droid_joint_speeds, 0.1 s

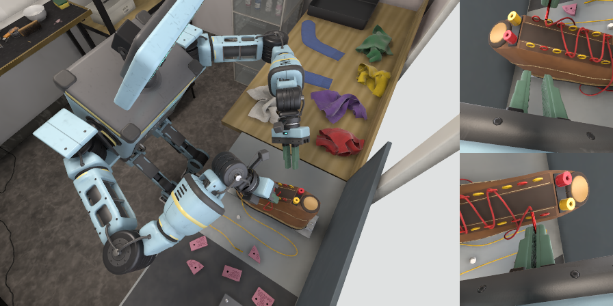R joints 118 27 -72 102 60 -82 -23, 616 -55 190, 56 23 -79, 81 2 58, 3. L joints 120 42 -79 104 79 -50 -37, 614 77 188, 47 -60 -65, -81 0 -59, 17. Torso joints 307. Base. Camera 652 -301 876, -29 40 -87, 84 54 -4

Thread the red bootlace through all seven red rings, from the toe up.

[0.02, -0.50, -0.06, -0.30, -0.17, -0.05, 0.19, 1.00, -0.02, -0.12, -0.02, -0.06, -0.10, 0.01, 0.08, 0.85, 0.000, 0.000, 0.000, 0.00]
